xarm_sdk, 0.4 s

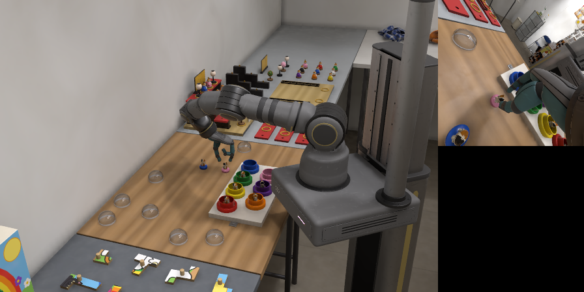R 215 -415 51, 0 0 -100, -93 36 0, 14, tips 12 20 105, 12 58 106, 5 37 62. Base. Camera 686 1103 936, -25 -85 -46, -95 30 -3
arm.set_servo_cartesian([214.9, -415.0, 51.0, 179.9, 0.2, -110.8])
arm.set_gripper_position(148)
arm.move_thumb(12.4, 20.5, 104.8)
arm.move_index(12.3, 57.7, 106.2)
arm.move_middle(5.2, 36.7, 62.0)
base.move(0.0, 0.0, 0.0)

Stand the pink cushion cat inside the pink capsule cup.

arm.set_servo_cartesian([213.9, -415.2, 30.8, 180.0, -0.3, -110.8])
arm.set_gripper_position(15)
arm.move_thumb(12.9, 28.2, 104.3)
arm.move_index(13.2, 48.8, 105.1)
arm.move_middle(5.2, 36.7, 62.8)
base.move(0.0, 0.1, 0.0)
